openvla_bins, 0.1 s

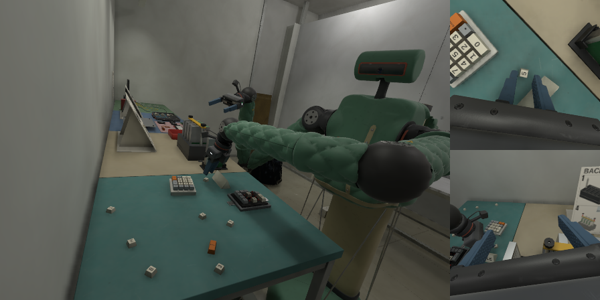R -33 -213 1036, -77 39 -50, -64 -42 65, 110. L -67 87 883, -42 79 44, 56 -15 82, 27. Base. Camera 391, 15 -95 -28

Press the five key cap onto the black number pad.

128 128 128 128 128 128 255 124 132 131 128 128 128 62 128 128 128
